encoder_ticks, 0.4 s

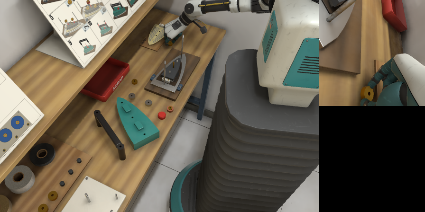R joints -11 50 75 85 -37 -78, 359 -540 16, 21 -25 -95, 76 65 0, 11, tips 15 28 124, 15 63 125, 7 45 62, -10 43 56, -22 42 51. Torso joints 457. Base. Camera 277 642 1035, 7 -61 -79, -99 -12 1
1928,2621,2907,3009,1622,1159,11,15,28,124,15,63,125,7,45,62,-10,43,56,-22,42,51,457,0,0,2048

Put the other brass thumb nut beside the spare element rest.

1928,2621,2907,3010,1622,1159,20,15,21,124,15,71,125,7,45,64,-10,42,58,-21,41,52,457,0,0,2048
